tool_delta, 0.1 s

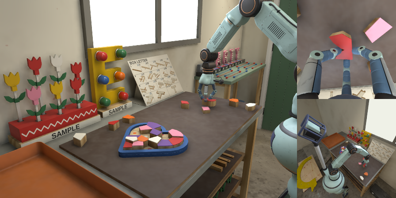R 330 419 1288, 0 100 0, -98 -1 -20, 28, tips 0 -22 146, 20 12 146, -18 11 146. Base. Camera 481, 0 31 95, 100 2 0

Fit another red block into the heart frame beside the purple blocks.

R510512458500500500485t500505498i494497497m505496498 B500500500
